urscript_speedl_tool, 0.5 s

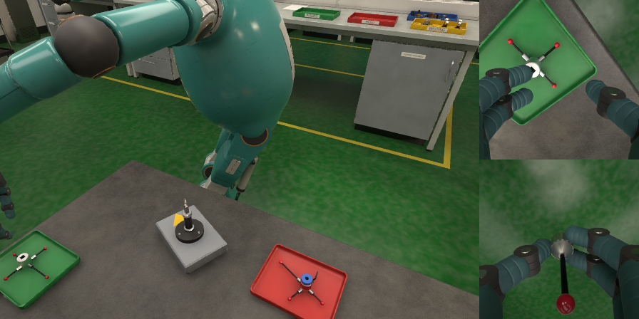R -634 407 1229, 0 100 0, -92 0 -40, 10, tips 0 -14 145, 12 13 146, -12 13 146. L -511 508 464, 0 100 1, -29 -1 96, 47, tips 0 33 145, 12 -31 147, -12 -31 146. Base. Camera 613, 0 59 81, 100 1 0

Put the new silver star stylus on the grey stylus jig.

speedl(in_tool([0.000, 0.000, 0.000, 0.00, 0.00, 0.00]), a=5) # right
rq_move(255) # right
set_thumb([0.000, 0.000, 0.000]) # right
set_index([0.000, 0.000, 0.000]) # right
set_middle([0.000, 0.000, 0.000]) # right
speedl(in_tool([0.010, -0.039, 0.035, 0.01, 0.00, 0.03]), a=5) # left
rq_move(159) # left
set_thumb([0.000, 0.000, 0.000]) # left
set_index([0.000, 0.000, 0.000]) # left
set_middle([0.000, 0.000, 0.000]) # left
set_base([0.000, 0.000, 0.000])
